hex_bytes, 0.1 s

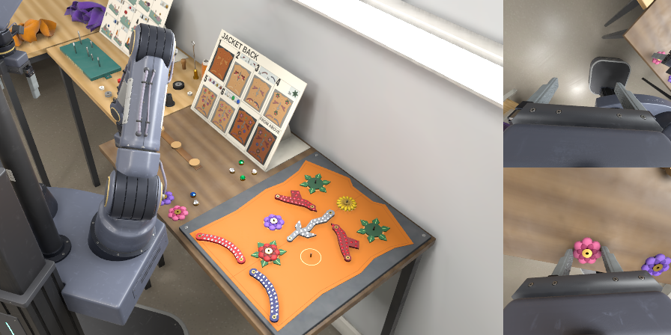R -349 1072 1168, 0 100 0, 83 0 -56, 54. L -668 827 1230, 0 100 0, 96 0 -29, 110. Base. Camera 1086, 0 68 74, 100 0 0

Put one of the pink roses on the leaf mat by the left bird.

8007FD7B47FB7FA7FF990800800800800800800000800800800
